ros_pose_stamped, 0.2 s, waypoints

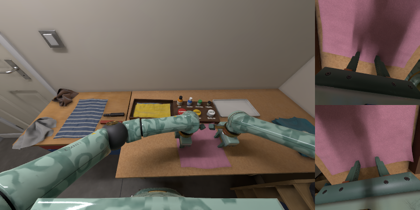R 374 -342 15, 1 0 -100, 100 1 1, 44. L 372 -131 17, 1 0 -100, -100 0 -1, 44. Base. Head 0 49. Camera 137 0 593, 66 0 -75, 0 -100 0
right_pose: {position: {x: 0.3741, y: -0.3418, z: 0.0155}, orientation: {x: 0.703, y: 0.711, z: 0.004, w: 0.006}}
right_gripper: {position: 0.0443}
left_pose: {position: {x: 0.3717, y: -0.1310, z: 0.0165}, orientation: {x: -0.705, y: 0.709, z: -0.003, w: 0.002}}
left_gripper: {position: 0.0435}
base: {forward: 0.0000, left: 0.0000, turn_left: 0.000}
head: {pan: 0.001, tilt: 0.848}

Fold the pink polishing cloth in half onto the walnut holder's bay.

right_pose: {position: {x: 0.3734, y: -0.3419, z: 0.0120}, orientation: {x: 0.703, y: 0.711, z: 0.004, w: 0.007}}
left_pose: {position: {x: 0.3720, y: -0.1311, z: 0.0131}, orientation: {x: -0.705, y: 0.709, z: -0.003, w: 0.003}}
base: {forward: 0.0000, left: -0.0001, turn_left: 0.000}
